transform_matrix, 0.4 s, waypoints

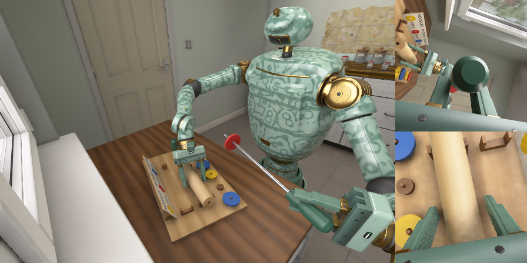R 586 62 36, 10 47 -87, 99 -6 8, 66. L 518 392 212, 55 -83 6, 3 9 100, 25. Base. Camera 807 528 520, -41 -78 -48, -87 49 -5
right matrix: 0.016 0.995 0.101 0.586 0.878 -0.062 0.474 0.062 0.478 0.081 -0.875 0.036; gripper: 0.066
left matrix: 0.833 0.032 0.553 0.518 0.549 0.088 -0.831 0.392 -0.075 0.996 0.055 0.212; gripper: 0.025
base: 0.000 0.000 0.000

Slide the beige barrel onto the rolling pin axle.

right matrix: 0.015 0.994 0.104 0.586 0.873 -0.063 0.484 0.063 0.488 0.084 -0.869 0.036; gripper: 0.026
left matrix: 0.833 0.048 0.551 0.519 0.546 0.090 -0.833 0.391 -0.090 0.995 0.048 0.212; gripper: 0.001
base: 0.000 -0.001 0.001
